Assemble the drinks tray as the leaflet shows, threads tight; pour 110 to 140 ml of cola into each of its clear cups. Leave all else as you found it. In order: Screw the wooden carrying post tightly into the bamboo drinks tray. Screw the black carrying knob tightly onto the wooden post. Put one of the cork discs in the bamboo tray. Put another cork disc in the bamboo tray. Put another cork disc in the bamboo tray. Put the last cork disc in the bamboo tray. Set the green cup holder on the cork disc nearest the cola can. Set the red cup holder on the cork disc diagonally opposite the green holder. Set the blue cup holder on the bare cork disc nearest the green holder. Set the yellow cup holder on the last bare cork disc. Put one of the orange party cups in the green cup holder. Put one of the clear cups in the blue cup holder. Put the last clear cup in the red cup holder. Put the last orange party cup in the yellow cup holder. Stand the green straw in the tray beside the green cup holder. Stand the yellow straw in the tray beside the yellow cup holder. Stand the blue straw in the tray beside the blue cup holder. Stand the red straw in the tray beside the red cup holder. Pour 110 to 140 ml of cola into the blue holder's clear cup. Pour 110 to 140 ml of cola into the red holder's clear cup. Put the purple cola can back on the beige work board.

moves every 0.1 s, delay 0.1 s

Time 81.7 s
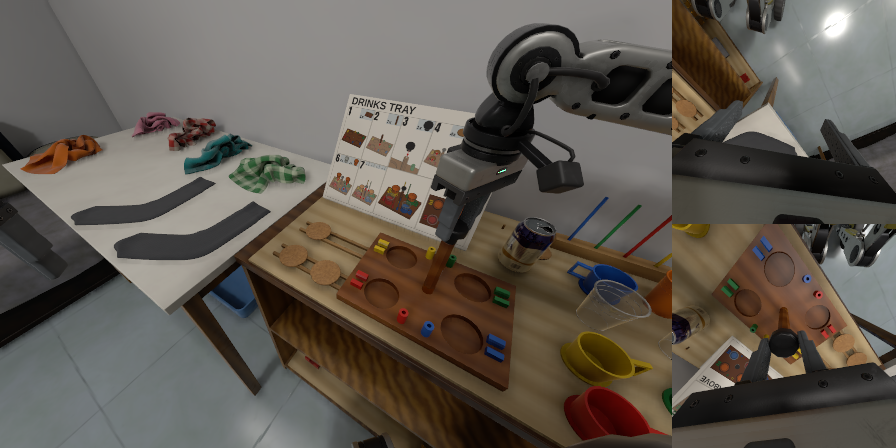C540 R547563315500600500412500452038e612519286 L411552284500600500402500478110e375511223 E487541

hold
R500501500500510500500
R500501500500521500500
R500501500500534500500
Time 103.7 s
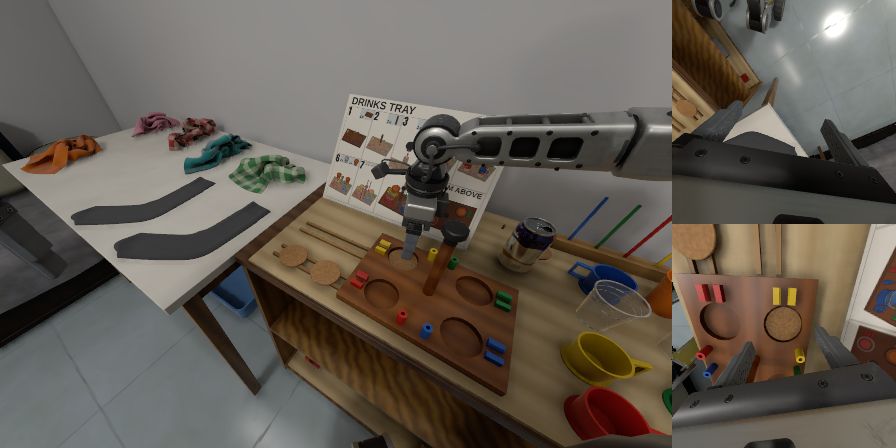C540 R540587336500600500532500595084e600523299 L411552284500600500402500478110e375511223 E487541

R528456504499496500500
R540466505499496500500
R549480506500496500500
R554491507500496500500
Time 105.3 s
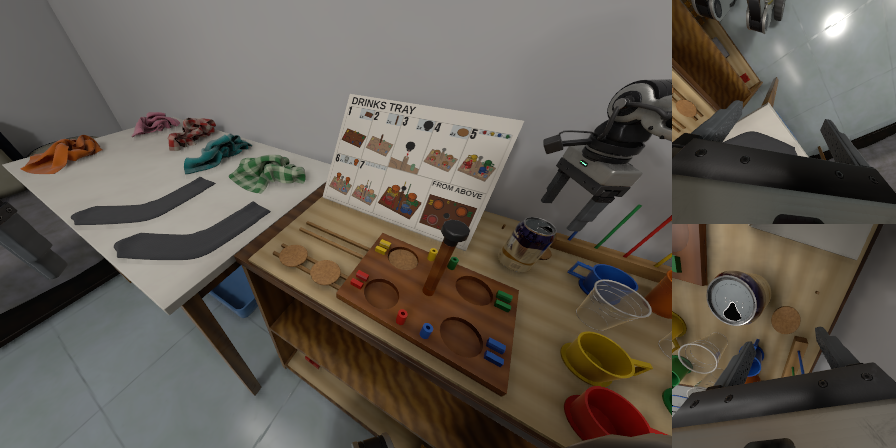C540 R621582346500600499509501600084e621527274 L411552284500600500402500478110e375511223 E487541

R502535501501499500500
R501522501
R499510501
R499503500500499500500
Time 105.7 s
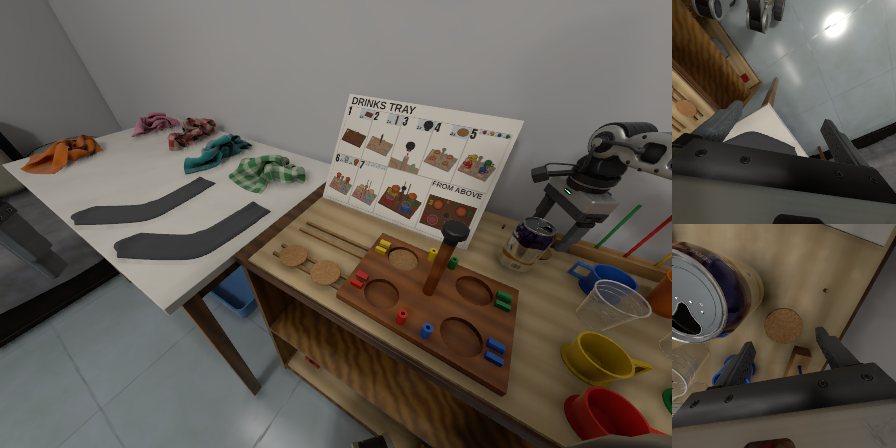C540 R623596346500600500508500600084e621530275 L411552284500600500402500478110e375511223 E487541

hold
hold
hold
R500505500
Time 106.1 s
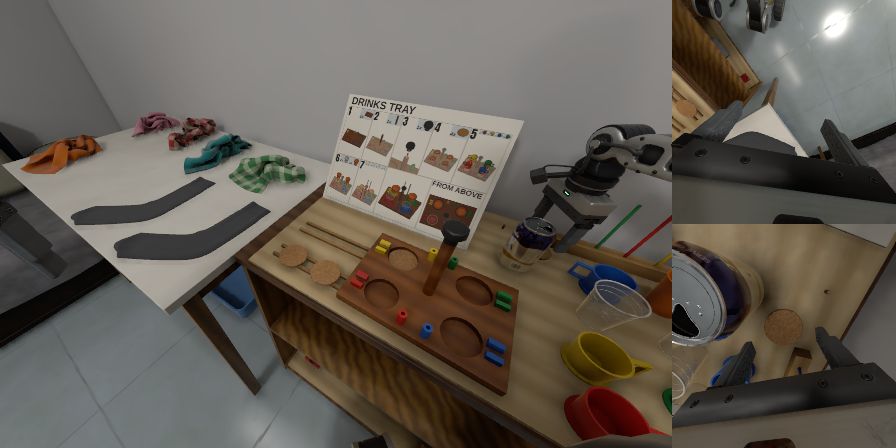C540 R623596346500600500507500600084e621530275 L411552284500600500402500478110e375511223 E487541

R499512499
R499519499
R499523500
R499520500
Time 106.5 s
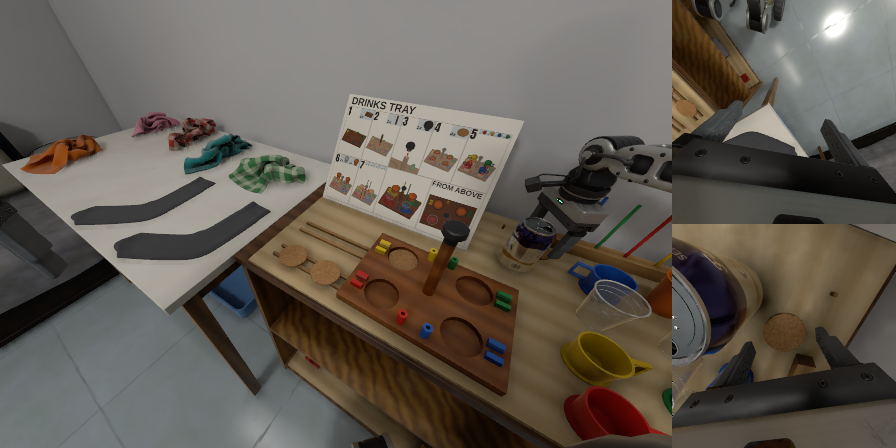C540 R622602346500600500507500600084e621531275 L411552284500600500402500478110e375511223 E487541

R499514500
R500506500
hold
hold
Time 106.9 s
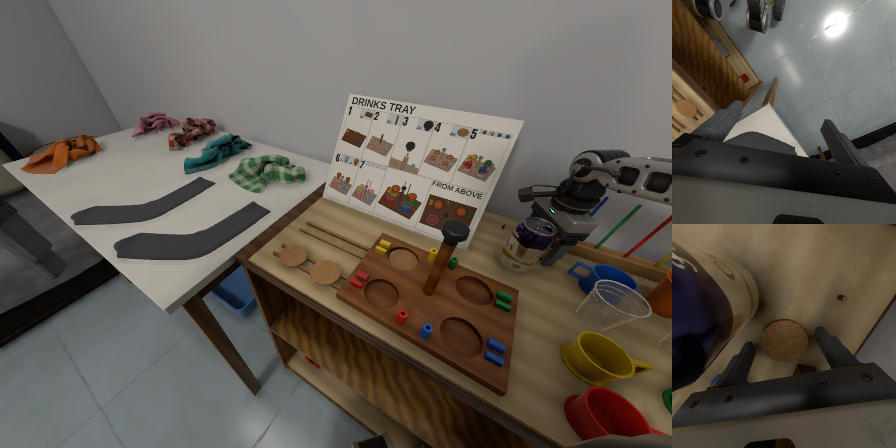C540 R622607346500600500507500600084e620532277 L411552284500600500402500478110e375511223 E487541

R500500500500501500474
hold
hold
hold
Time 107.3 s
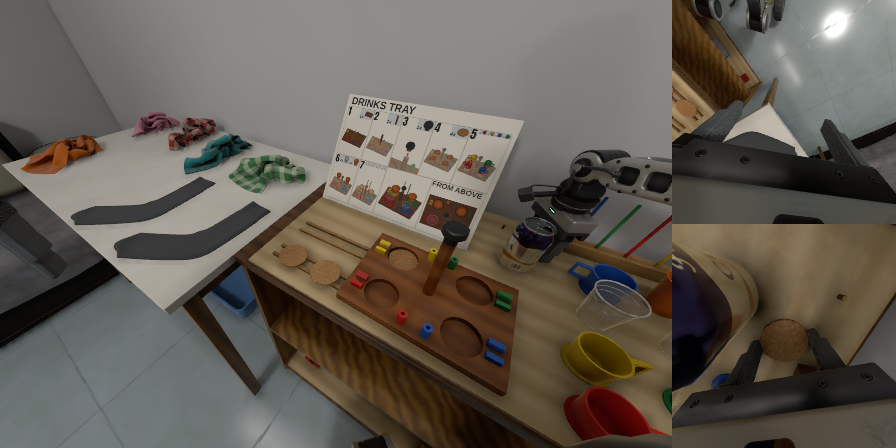C540 R622607346500600500508500600065e620532277 L411552284500600500402500478110e375511223 E487541

hold
hold
R500493500500500500490
R500482500
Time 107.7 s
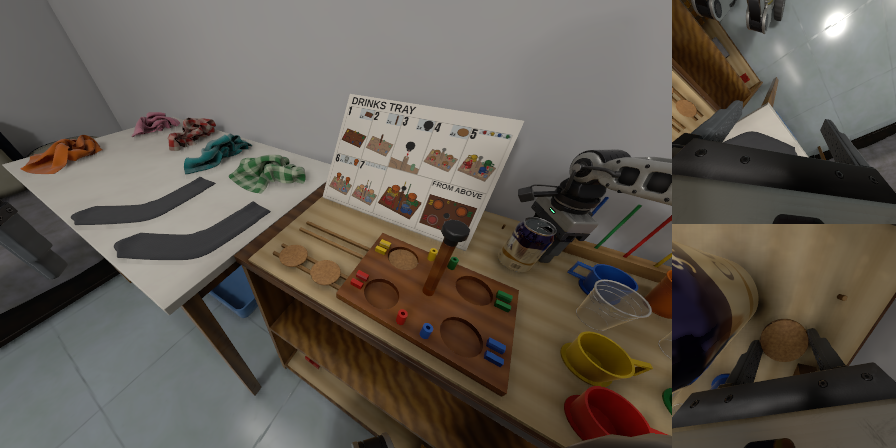C540 R622607346500600500508500600065e620532277 L411552284500600500402500478110e375511223 E487541

R500467500500502500500
R500454500500504500500
R499446499500506500500e502488494
R496443497500506500500
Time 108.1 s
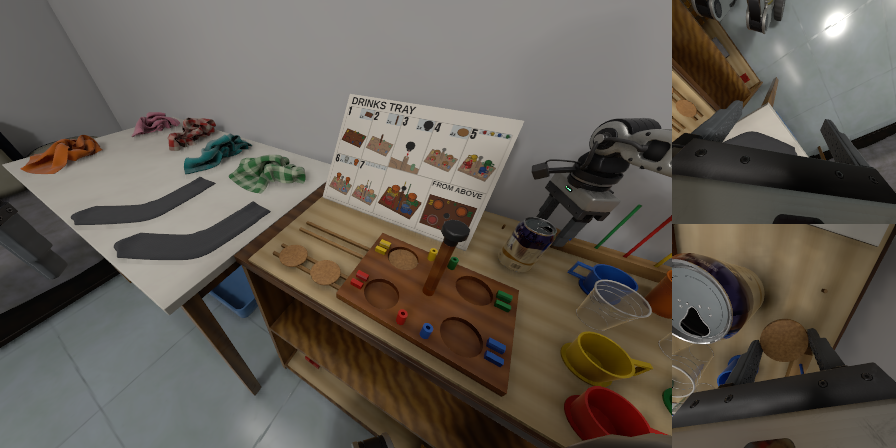C540 R622590346500600500512500599064e621530274 L411552284500600500402500478110e375511223 E487541

R487446492500507500500
R477452486499508500500
R467465480499509500500
R458478476499509500500
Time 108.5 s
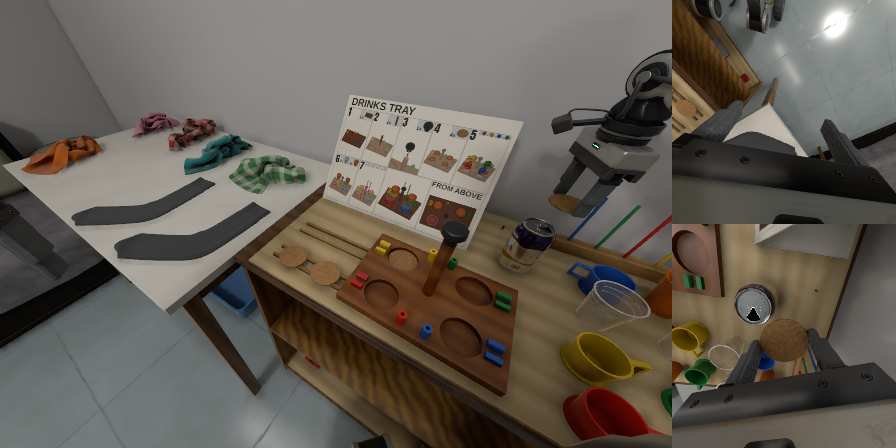C540 R615568341500600500523499597064e623526271 L411552284500600500402500478110e375511223 E487541

R452490477499509500500
R448497479499509501500
R447501477500509501500
R448505473500508501500
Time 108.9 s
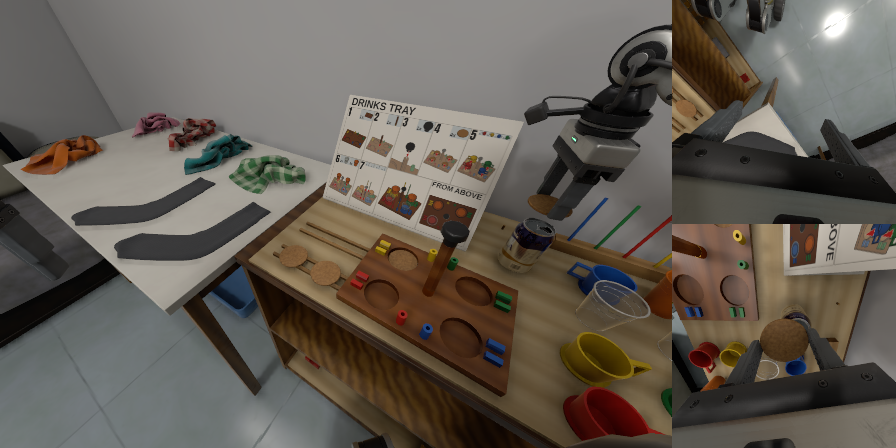C540 R594564332501600500536499593064e624527268 L411552284500600500402500478110e375511223 E487541

R451513469499508501500
R457524469499508501500
R468538474499508501500
R479549481499508501500
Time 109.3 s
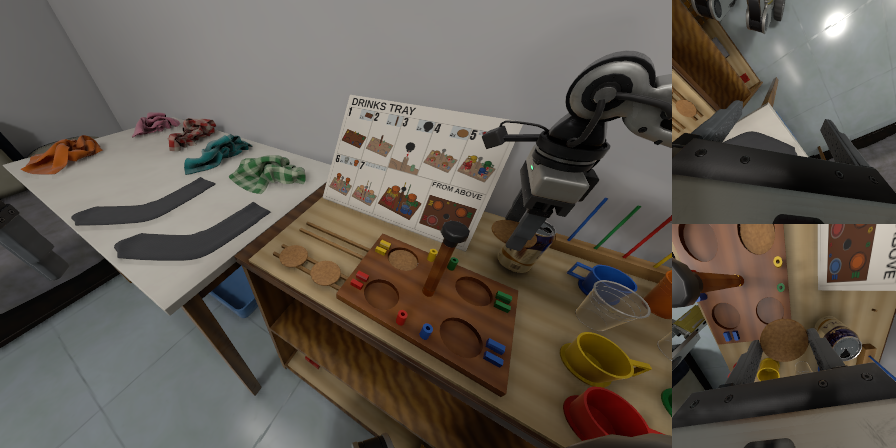C540 R575571319501600501547499588064e624527268 L411552284500600500402500478110e375511223 E487541

R489554489499506501500
R495551495500505501500
R499538498
R500523499501502500500
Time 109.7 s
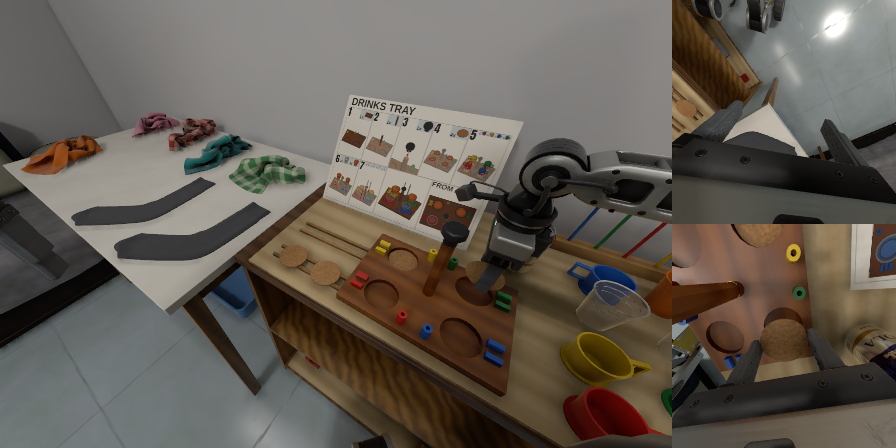C540 R570593315501600499555500583064e624530268 L411552284500600500402500478110e375511223 E487541

R500510499500501500500
R500503500
hold
hold
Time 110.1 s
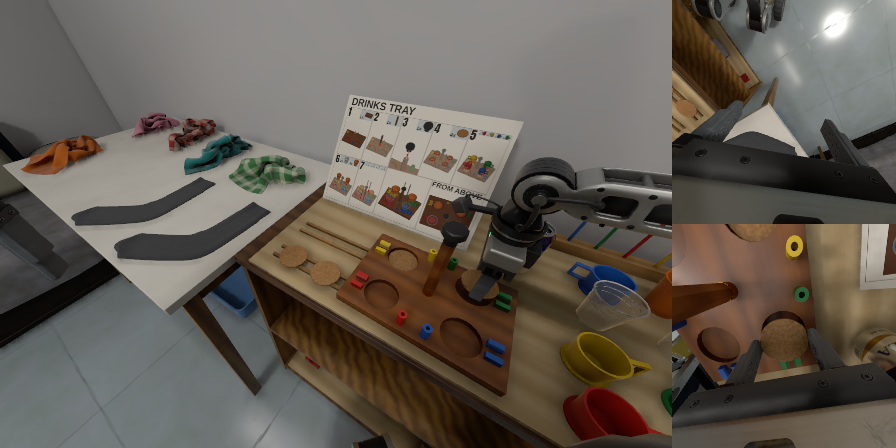C540 R571597315500600500556500583064e624531268 L411552284500600500402500478110e375511223 E487541

hold
R500503500
R500507500500500501500
R500511500
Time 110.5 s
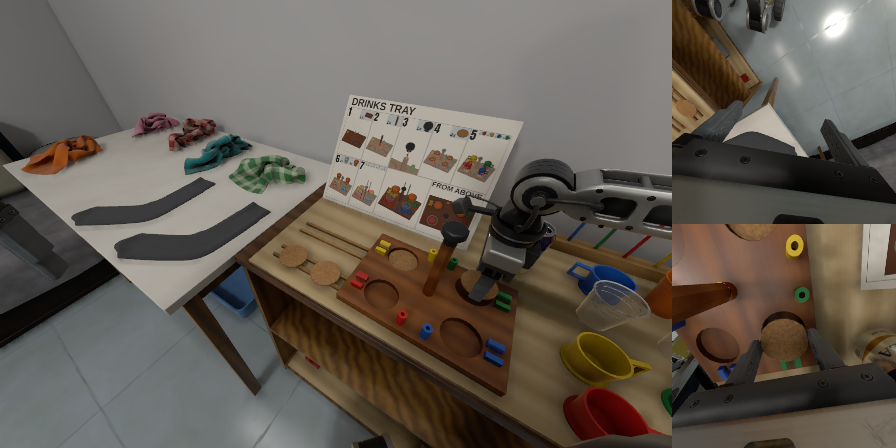C540 R571598315500600500556500583064e624531268 L411552284500600500402500478110e375511223 E487541

R500512500
R500510501
R500507500500500500512
hold
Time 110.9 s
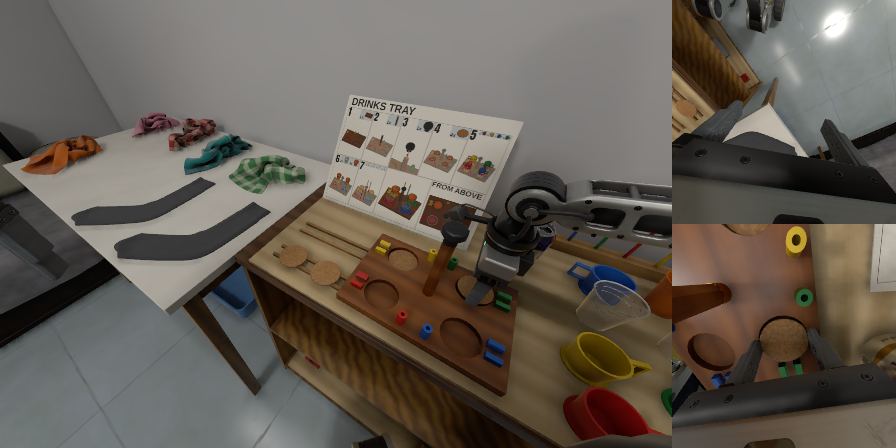C540 R571603315500600499556501583064e624532269 L411552284500600500402500478110e375511223 E487541

hold
hold
hold
hold
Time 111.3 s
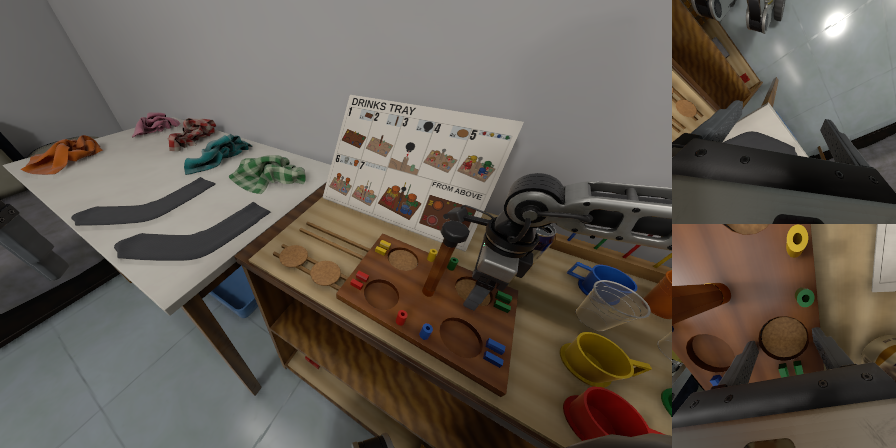C540 R570603315500600500556501583076e624532269 L411552284500600500402500478110e375511223 E487541

R500493500
R500484500
R500471500
R500460500
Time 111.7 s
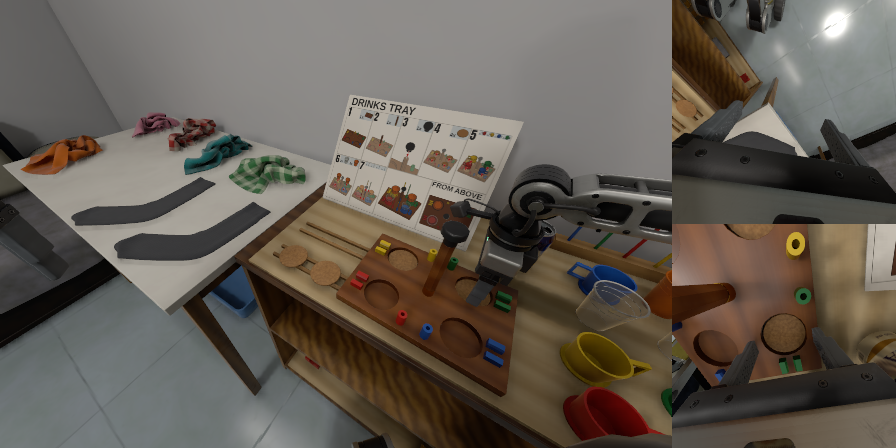C540 R570598315499600500556501583076e624532268 L411552284500600500402500478110e375511223 E487541

R500452500
R500448500
R500447500
R500448501
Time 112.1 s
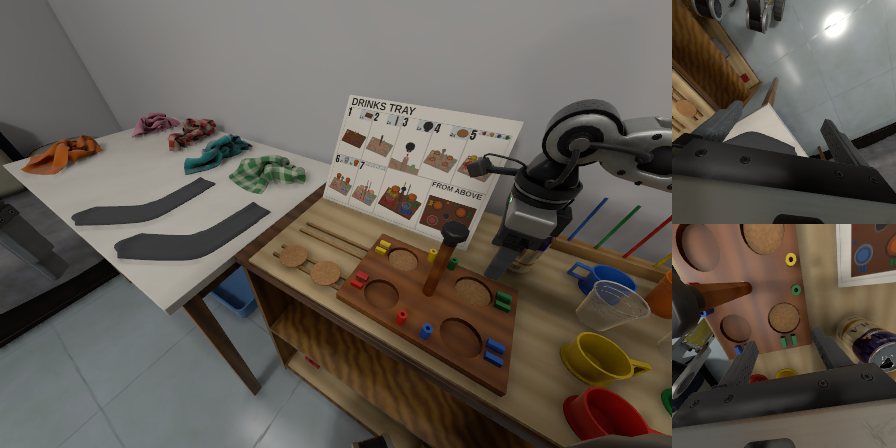C540 R570577315499600500556500583076e624530267 L411552284500600500402500478110e375511223 E487541

R500451501
R500455500
R499467500
R499480500
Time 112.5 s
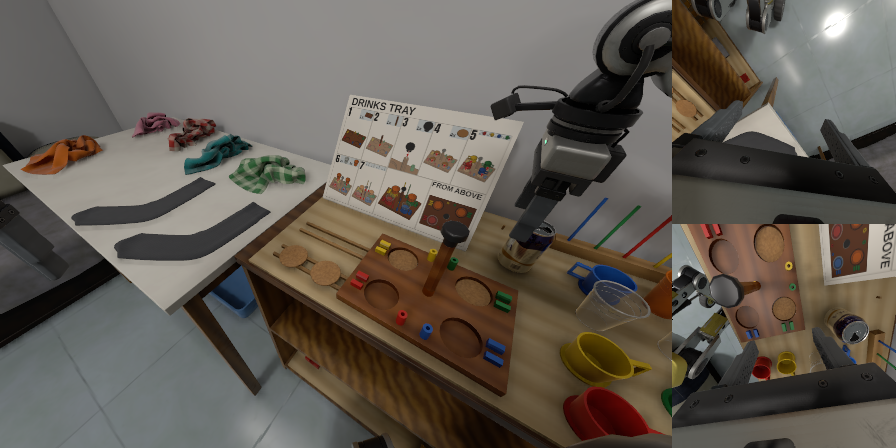C540 R571556315499600500556500583076e623526270 L411552284500600500402500478110e375511223 E487541

R500491500
hold
hold
R500500501
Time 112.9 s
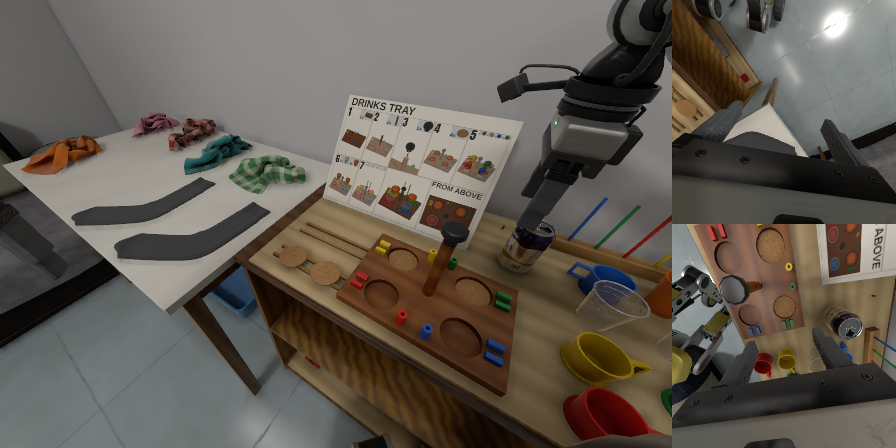C540 R570553315499600500556501583076e622525272 L411552284500600500402500478110e375511223 E487541

Re500497499 B500500494
R500500500 B500500484
B500500472
B500500462
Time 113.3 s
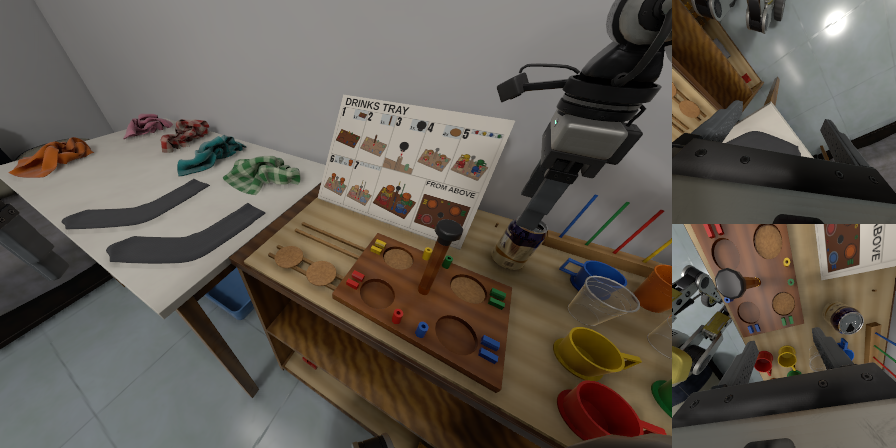C540 R570552315500600500556501583076e621524273 L411552284500600500402500478110e375511222 E487541

R501500500 L501500501 B500500452
R501500499 B500500443
B500500436
B500500430
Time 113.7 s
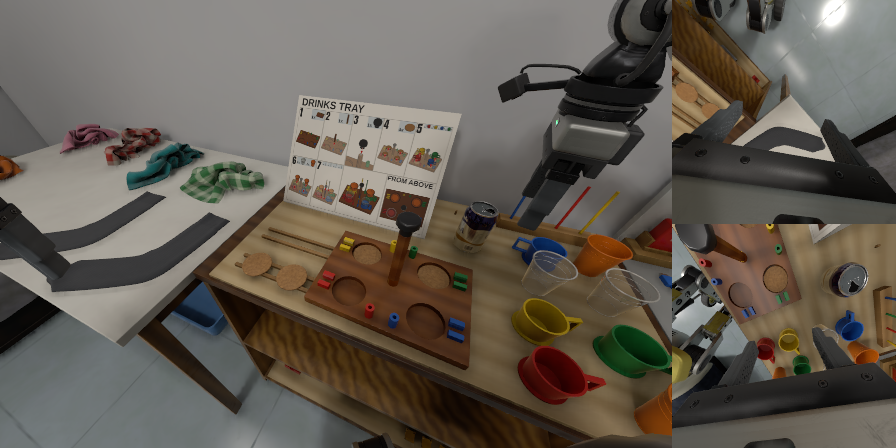C540 R571552315500600500556501583076e621524275 L412552284500600500402500478110e375511220 E487541

B500500426
R501500500 B500500424
B500500423
B500500424
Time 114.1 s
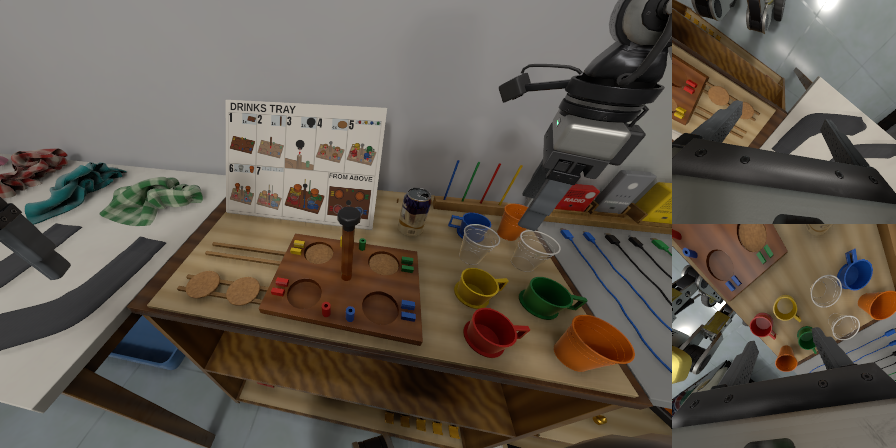C540 R571552315499600500556501583076e620524275 L412552284500600500402500478110e375511220 E487541

B500500427
B500500431
B500500437
B500500445
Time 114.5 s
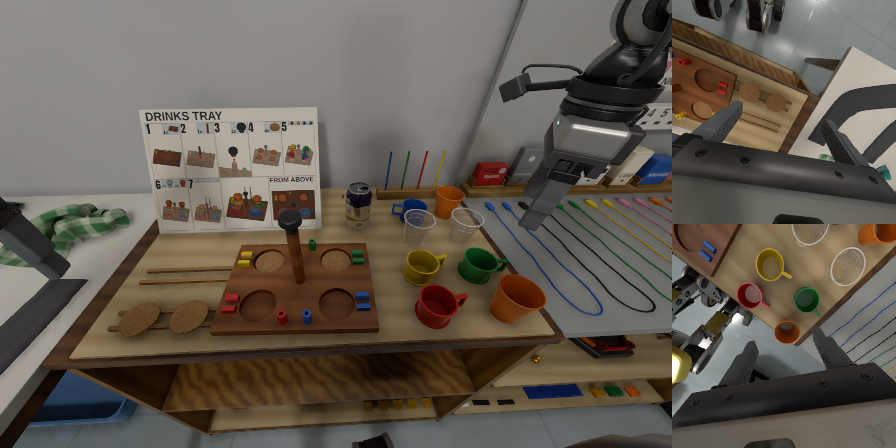C540 R571552315499600500556501583076e621524274 L412552284500600500402500478110e375511220 E487541

R499500500 B500500455
B500500464
B500500475
R499500501 B500500486
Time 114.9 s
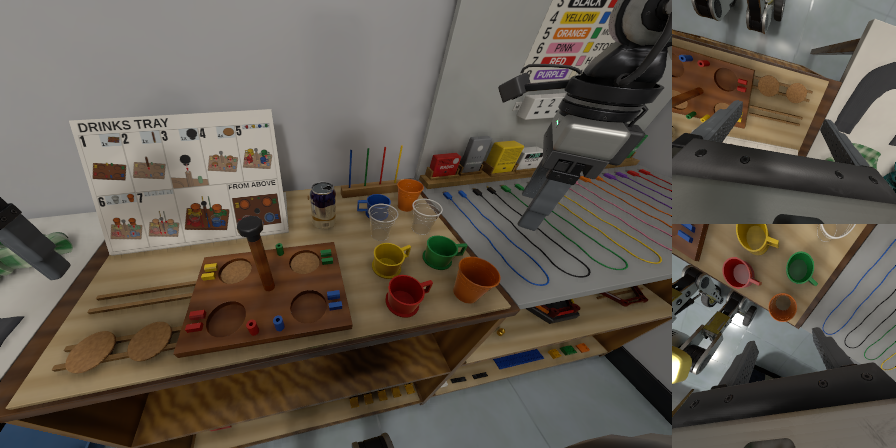C540 R571552315499600500556501583076e622524273 L412552284500600500402500478110e375511222 E487541

L499500499
hold
hold
hold
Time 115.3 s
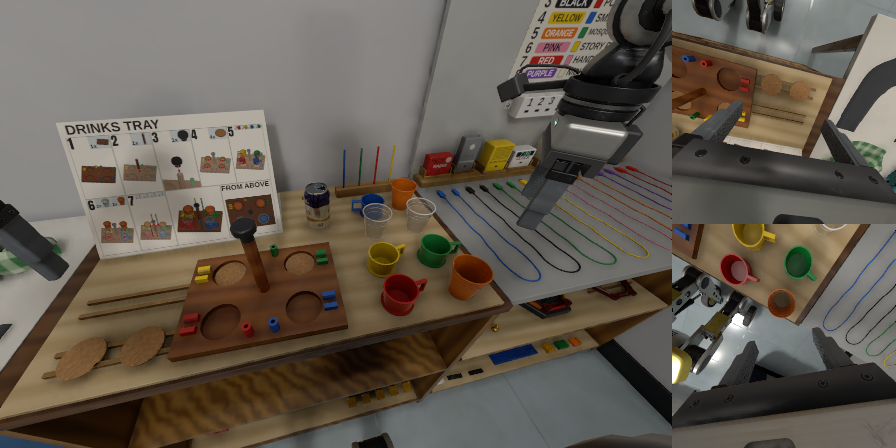C540 R570552315499600500556501583076e622524272 L411552284500600500402500478110e375511223 E487541

R498500500500494500500 L501506501500497500496
R496500500500487500500 L502514502500494500483
R495500501500480500500 L504524503500487500500
R494500501500474500500 L506533504500479500474
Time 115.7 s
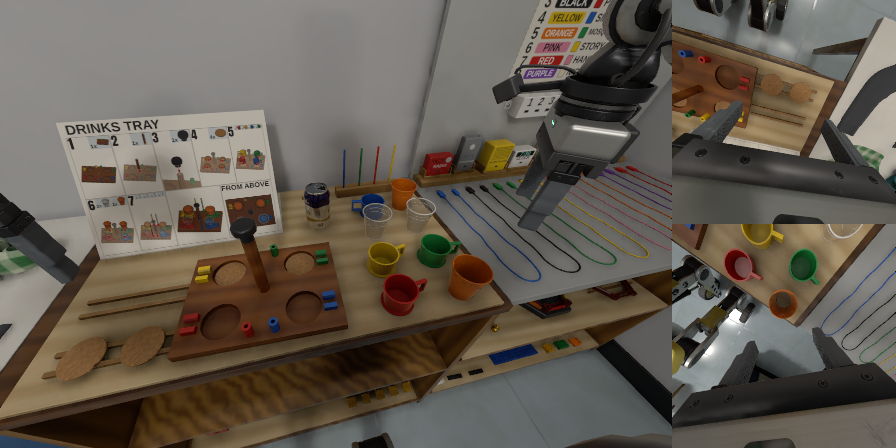C540 R569552315500600500545501590076e622524272 L412556284500600500404500472110e375512224 E487541

R493500501500468500500 L508539506500471500500
R493500501500464500500 L508543506500466500500
R494500501500462500500 L508544506501463500500e501504511
R494500500500462500500 L508543506501464500500e502504514
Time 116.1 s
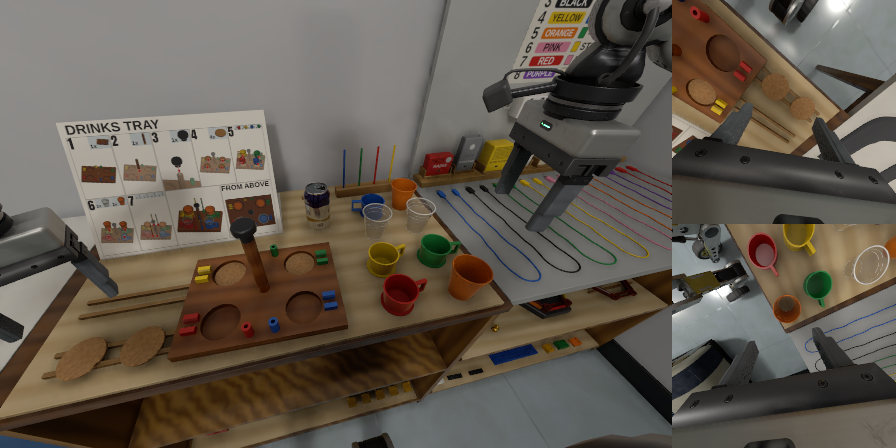C540 R566552316500600499496501600076e620523275 L415574287500600500427500432084e374515227 E487541

R495500500500462500500 L508540506500469500500
R495501501500462500500 L507536505500475499500
R495501501500463500500 L505526504501483500500e499511508
R494500500500463500500 L503517502501491500500
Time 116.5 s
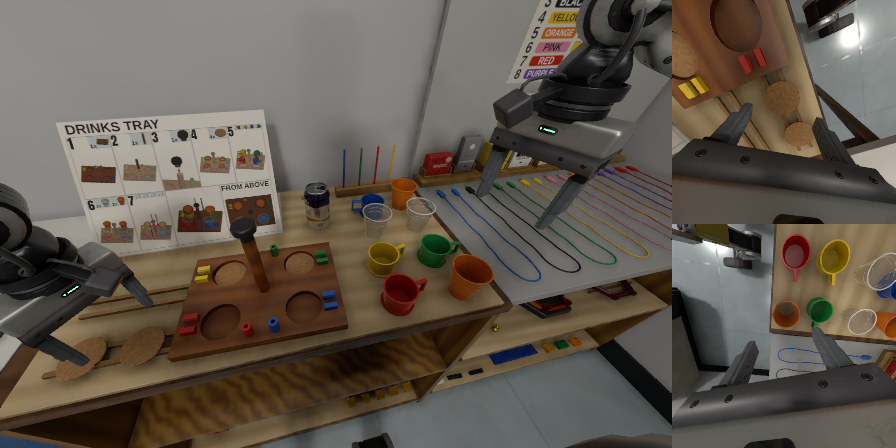C540 R564553316500600499442501581076e619523277 L419591289500600500462500407084e375517234 E487541

R494499500500462500500e498496503 L501508501
R494500500500462500500
R494500501500462500500 L500500500500500500500
R494501501500463500500
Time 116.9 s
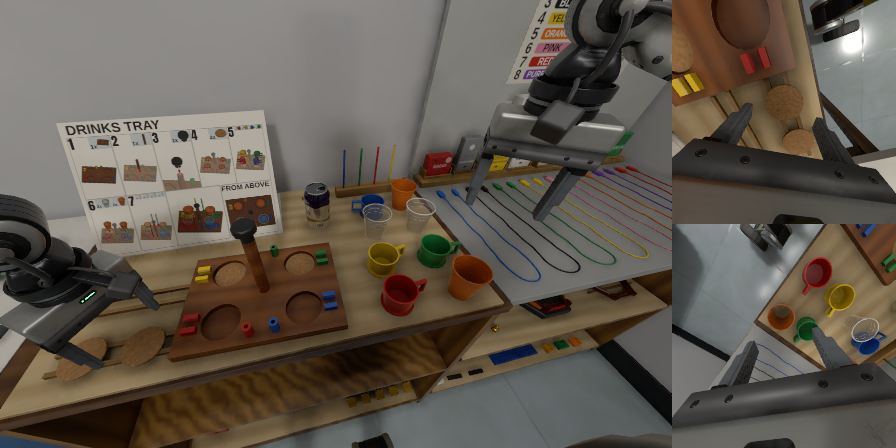C540 R561553316500600500407500537076e618522279 L419594290500600500467500406084e375520236 E487541

R493500501500466500500
R493500500500470500500
R495500501500477500500
R496500501500484500500
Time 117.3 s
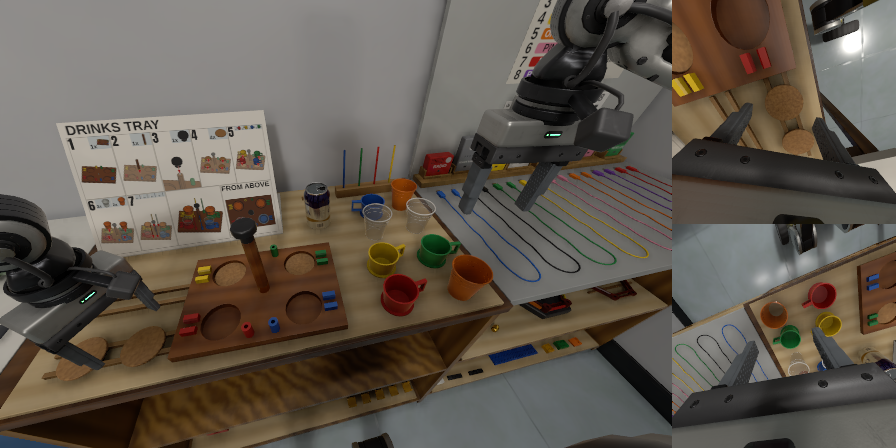C540 R559553316501600500401501489076e617523281 L419594290500600500467500406084e375520236 E487541

R498500500500492500500
hold
hold
hold
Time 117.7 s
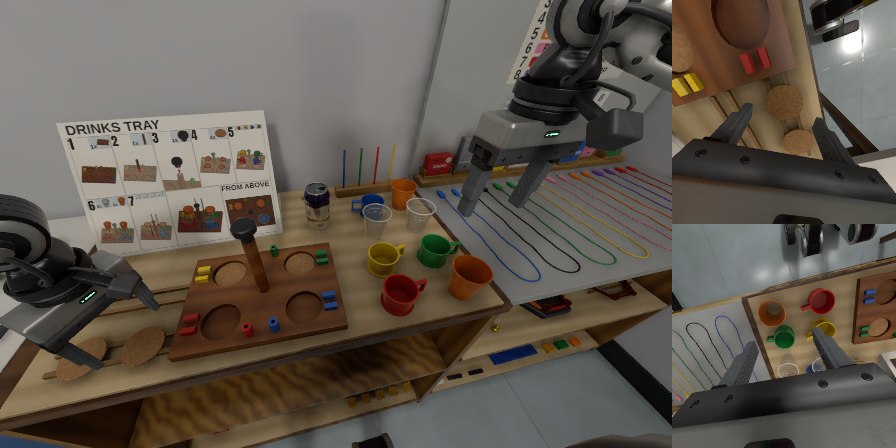C540 R558553316501600500402501478076e616523282 L419594290500600500467500406084e375520236 E487541

L500506500
L500513500
L500519500
L500522500
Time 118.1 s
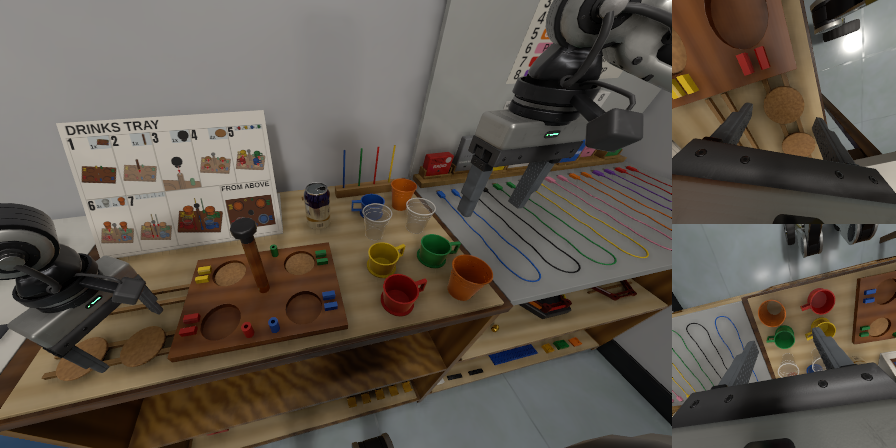C540 R558553316501600500402501478076e616523282 L419598290500600500467500406084e375521236 E487541

L500520500
L500514500
hold
L500501500
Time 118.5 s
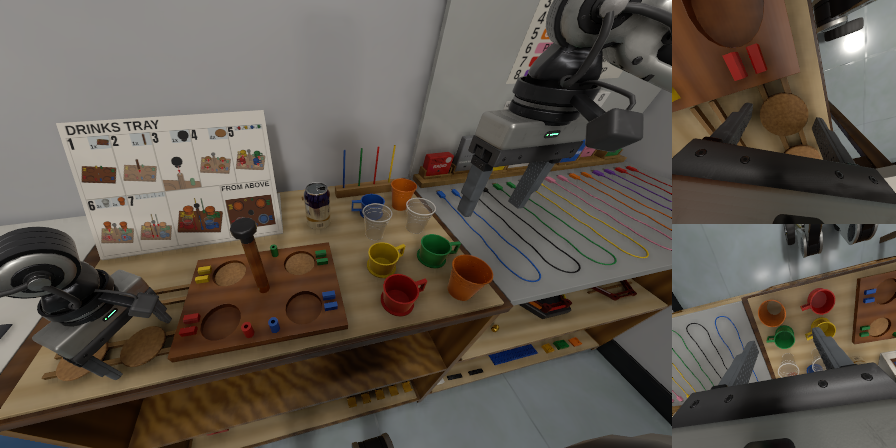C540 R558553316501600500402501478076e616523282 L419606290500600500467500406084e376524239 E487541

hold
L500500500500500500474
hold
hold
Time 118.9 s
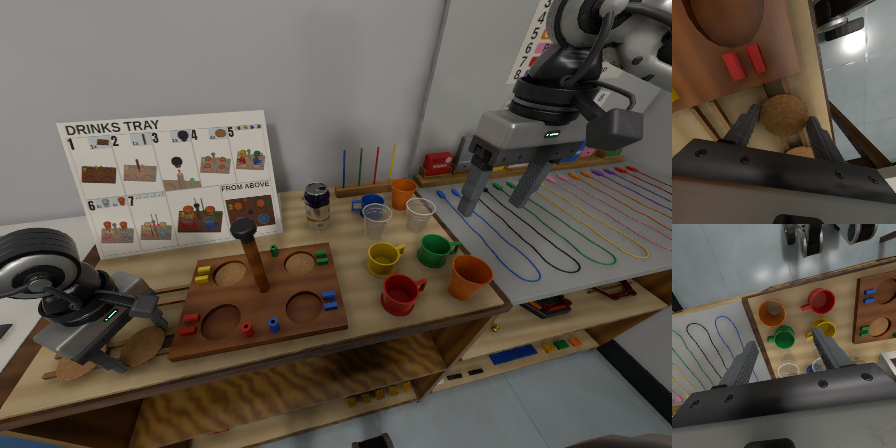C540 R558553316501600500402501478076e616523282 L419606290500600500467500406064e376524239 E487541

hold
hold
hold
L501493500500500500490
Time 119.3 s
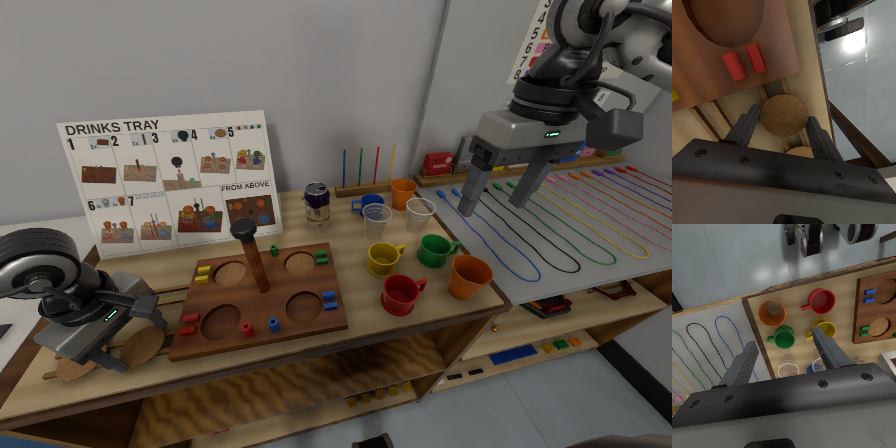C540 R558553316501600500402501478076e616523282 L419606290500600500467500406064e376524239 E487541

L502485501
L509479504
L520479507
L534487511
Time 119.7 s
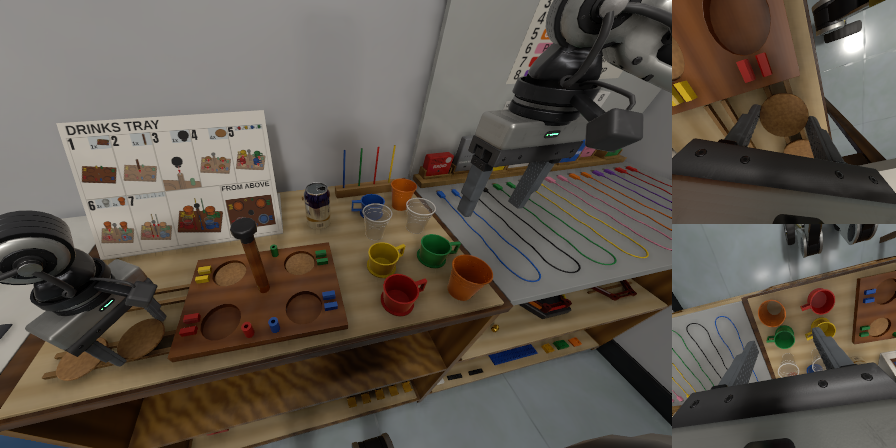C540 R558553316501600500402501478076e616523282 L422599291500600500467500406064e376522239 E487541

L545497515
L549502516
L546502515
L534501511
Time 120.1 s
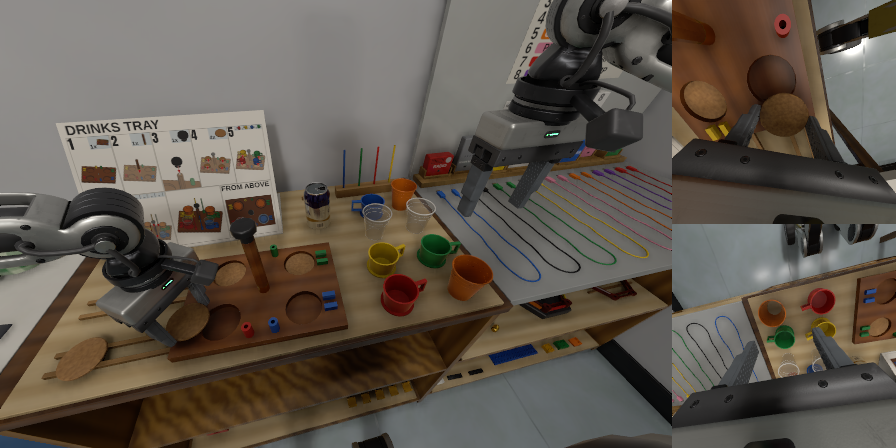C540 R558553316501600500402501478076e616523282 L441597297499600500467500406064e384519255 E487541

L521501507e514497517
L510501504
hold
hold
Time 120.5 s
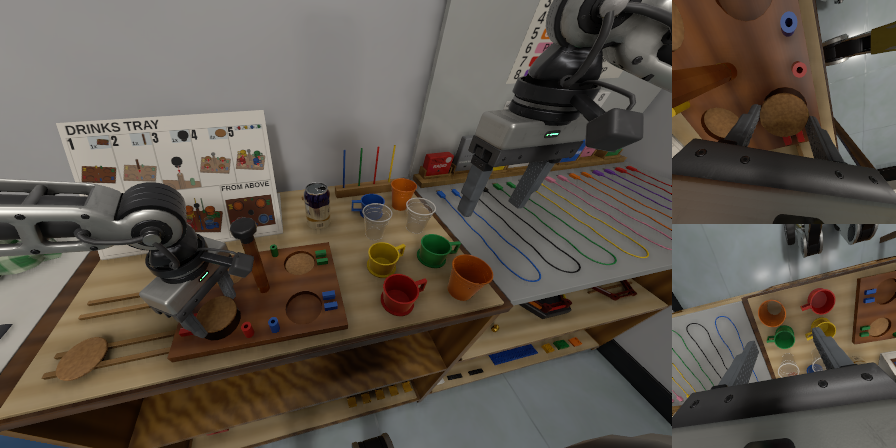C540 R558553316501600500402501478076e616523282 L449597300500600500467500406064e391518265 E487541

hold
hold
L499503499
L499508499
